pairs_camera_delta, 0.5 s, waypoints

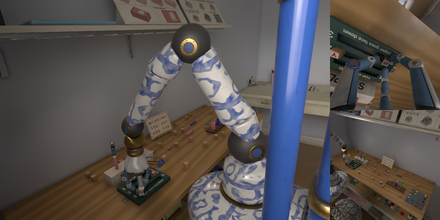R -96 292 747, 5 95 31, -67 26 -70, 30, tips 0 -23 146, 20 11 146, -20 11 146. Base. Camera 546, -9 -94 -32

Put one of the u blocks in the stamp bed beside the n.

position x=-66 y=-36 z=+14 rotation rx=+3.5 ry=+22.3 rz=+6.5 grip=-1 thumb thumb_x=+0 thumb_y=+0 thumb_z=+0 index index_x=+0 index_y=+0 index_z=+0 middle middle_x=+1 middle_y=-1 middle_z=+0 | base forward=+0 left=+1 turn_left=+0.0
